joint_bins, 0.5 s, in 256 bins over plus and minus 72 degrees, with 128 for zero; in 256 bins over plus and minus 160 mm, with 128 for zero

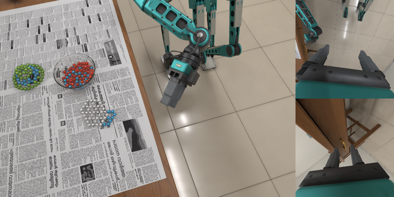R joints 25 44 -43 93 -16 -76 20, 547 -416 709, 63 -64 -44, -4 55 -84, 36. L joints 124 -2 -93 69 -56 98 -107, 402 -79 1053, 0 0 -100, 0 100 0, 94. Torso joints 74. Camera 753 -544 1253, -40 11 -91, 28 96 0

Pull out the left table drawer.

146 108 116 74 95 148 137 97 128 128 128 128 128 128 128 255 128
